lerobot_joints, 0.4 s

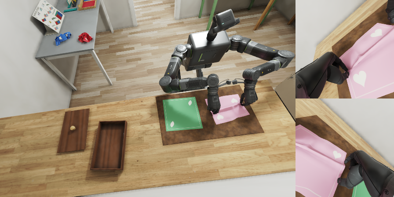R joints 96 33 -67 107 -122 96 -116, 548 -106 39, 0 0 -100, 100 2 0, 36, tips 15 12 124, 15 82 125, 6 44 73, -10 41 62, -22 39 58. L joints 108 38 -86 110 64 -86 73, 538 114 19, 0 0 -100, -100 -1 0, 0, tips 15 -38 123, 17 -52 123, 6 -45 63, -11 -43 56, -22 -42 51. Torso joints 178. Base. Camera 930 -512 981, -50 -3 -86, 12 99 -11
{"right_j1.pos": 96.2, "right_j2.pos": 33.4, "right_j3.pos": -67.4, "right_j4.pos": 107.0, "right_j5.pos": -122.2, "right_j6.pos": 96.5, "right_j7.pos": -116.0, "right_grip.pos": 37, "right_thumb_x.pos": 14.8, "right_thumb_y.pos": 12.1, "right_thumb_z.pos": 124.2, "right_index_x.pos": 15.2, "right_index_y.pos": 82.1, "right_index_z.pos": 125.4, "right_middle_x.pos": 6.4, "right_middle_y.pos": 43.7, "right_middle_z.pos": 73.1, "right_ring_x.pos": -9.9, "right_ring_y.pos": 41.1, "right_ring_z.pos": 62.2, "right_little_x.pos": -21.5, "right_little_y.pos": 38.7, "right_little_z.pos": 58.1, "left_j1.pos": 108.1, "left_j2.pos": 38.1, "left_j3.pos": -85.8, "left_j4.pos": 110.5, "left_j5.pos": 64.0, "left_j6.pos": -85.6, "left_j7.pos": 73.0, "left_grip.pos": 0, "left_thumb_x.pos": 15.4, "left_thumb_y.pos": -37.6, "left_thumb_z.pos": 123.0, "left_index_x.pos": 16.8, "left_index_y.pos": -52.0, "left_index_z.pos": 123.4, "left_middle_x.pos": 6.3, "left_middle_y.pos": -44.8, "left_middle_z.pos": 62.6, "left_ring_x.pos": -10.5, "left_ring_y.pos": -43.0, "left_ring_z.pos": 55.8, "left_little_x.pos": -22.0, "left_little_y.pos": -41.9, "left_little_z.pos": 50.8, "t1.pos": 177.8, "forward.pos": 0.0, "left.pos": 0.0, "turn_left.pos": 0.0}

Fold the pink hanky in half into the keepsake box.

{"right_j1.pos": 96.5, "right_j2.pos": 32.8, "right_j3.pos": -67.5, "right_j4.pos": 105.7, "right_j5.pos": -122.3, "right_j6.pos": 96.2, "right_j7.pos": -116.5, "right_grip.pos": 39, "right_thumb_x.pos": 14.8, "right_thumb_y.pos": 11.0, "right_thumb_z.pos": 124.2, "right_index_x.pos": 15.3, "right_index_y.pos": 83.0, "right_index_z.pos": 125.4, "right_middle_x.pos": 6.5, "right_middle_y.pos": 43.8, "right_middle_z.pos": 74.2, "right_ring_x.pos": -9.9, "right_ring_y.pos": 41.1, "right_ring_z.pos": 64.6, "right_little_x.pos": -21.4, "right_little_y.pos": 38.7, "right_little_z.pos": 59.2, "left_j1.pos": 108.2, "left_j2.pos": 38.0, "left_j3.pos": -85.7, "left_j4.pos": 110.4, "left_j5.pos": 64.2, "left_j6.pos": -85.7, "left_j7.pos": 73.0, "left_grip.pos": 0, "left_thumb_x.pos": 16.2, "left_thumb_y.pos": -42.8, "left_thumb_z.pos": 121.1, "left_index_x.pos": 17.8, "left_index_y.pos": -49.3, "left_index_z.pos": 122.2, "left_middle_x.pos": 6.3, "left_middle_y.pos": -44.9, "left_middle_z.pos": 62.6, "left_ring_x.pos": -10.7, "left_ring_y.pos": -43.3, "left_ring_z.pos": 55.6, "left_little_x.pos": -21.5, "left_little_y.pos": -41.6, "left_little_z.pos": 51.2, "t1.pos": 177.8, "forward.pos": -0.2, "left.pos": 0.2, "turn_left.pos": 0.0}
